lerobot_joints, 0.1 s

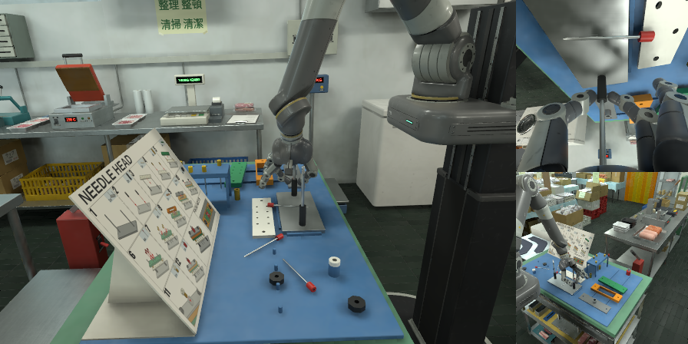R joints -31 42 -20 125 -34 34 44, 441 -33 78, -9 -46 -88, 97 -25 3, 19, tips 0 -22 176, 30 95 177, 0 20 178, -30 95 176. Torso joints 883. Base. Camera 541 902 458, 1 -94 -35, -100 0 -3
{"j1.pos": -31.4, "j2.pos": 41.8, "j3.pos": -19.9, "j4.pos": 125.4, "j5.pos": -33.6, "j6.pos": 34.4, "j7.pos": 44.4, "grip.pos": 12, "thumb_x.pos": 0.0, "thumb_y.pos": -21.8, "thumb_z.pos": 175.7, "index_x.pos": 30.3, "index_y.pos": 94.9, "index_z.pos": 176.5, "middle_x.pos": 0.0, "middle_y.pos": 20.1, "middle_z.pos": 178.2, "ring_x.pos": -30.3, "ring_y.pos": 94.9, "ring_z.pos": 176.1, "t1.pos": 883.2, "forward.pos": 0.0, "left.pos": 0.0, "turn_left.pos": 0.0}

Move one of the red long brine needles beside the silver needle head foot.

{"j1.pos": -31.4, "j2.pos": 41.8, "j3.pos": -19.9, "j4.pos": 125.4, "j5.pos": -33.6, "j6.pos": 34.4, "j7.pos": 44.4, "grip.pos": 17, "thumb_x.pos": 0.0, "thumb_y.pos": -25.7, "thumb_z.pos": 175.7, "index_x.pos": 30.3, "index_y.pos": 116.9, "index_z.pos": 163.5, "middle_x.pos": 0.0, "middle_y.pos": 24.0, "middle_z.pos": 178.2, "ring_x.pos": -30.3, "ring_y.pos": 114.9, "ring_z.pos": 165.1, "t1.pos": 883.2, "forward.pos": 0.0, "left.pos": 0.0, "turn_left.pos": 0.0}
